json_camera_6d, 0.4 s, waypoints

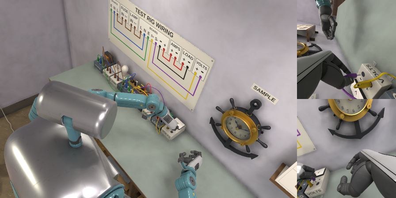R 194 267 1171, -31 -30 90, 95 -12 28, 13, tips 17 27 106, 17 67 108, 6 44 74. L 140 155 1300, 31 32 90, -65 -61 45, 1, tips 15 -34 124, 16 -55 126, 6 -45 63. Base. Camera 1136, 13 -67 -73
{"right": {"position": [0.194, 0.267, 1.171], "rotation": [-0.023, -0.945, -0.325, 0.951, -0.121, 0.284], "gripper": 0.013, "thumb": [0.017, 0.027, 0.106], "index": [0.017, 0.067, 0.108], "middle": [0.006, 0.044, 0.074]}, "left": {"position": [0.140, 0.155, 1.300], "rotation": [-0.689, 0.724, -0.015, -0.653, -0.613, 0.445], "gripper": 0.001, "thumb": [0.015, -0.034, 0.124], "index": [0.016, -0.055, 0.126], "middle": [0.006, -0.045, 0.063]}, "base": [0.000, 0.000, 0.000]}

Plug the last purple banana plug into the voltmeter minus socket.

{"right": {"position": [0.194, 0.267, 1.171], "rotation": [-0.023, -0.945, -0.325, 0.951, -0.121, 0.285], "gripper": 0.014, "thumb": [0.017, 0.027, 0.106], "index": [0.017, 0.067, 0.108], "middle": [0.006, 0.044, 0.074]}, "left": {"position": [0.139, 0.159, 1.307], "rotation": [-0.671, 0.741, -0.037, -0.664, -0.578, 0.474], "gripper": 0.000, "thumb": [0.018, -0.048, 0.120], "index": [0.018, -0.043, 0.121], "middle": [0.006, -0.045, 0.063]}, "base": [0.000, 0.000, 0.000]}
